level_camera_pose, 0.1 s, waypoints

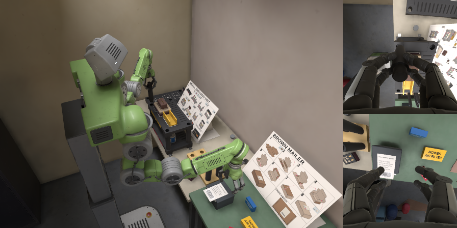R 266 1017 710, -1 100 0, 54 1 -84, 67, tips 19 -41 146, 18 41 146, -18 41 146, -18 -41 146. L -187 922 1497, 2 100 -1, 92 -1 39, 12, tips 19 14 146, 18 -14 146, -18 -14 146, -18 15 145. Base. Camera 2022, -2 62 78, 100 3 0
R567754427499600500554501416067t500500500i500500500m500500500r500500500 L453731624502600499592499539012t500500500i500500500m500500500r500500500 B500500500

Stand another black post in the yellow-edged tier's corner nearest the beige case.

R566754427499600500555500416066 L454735624502600499592499539001t499493497i501511496m502511496r502490496
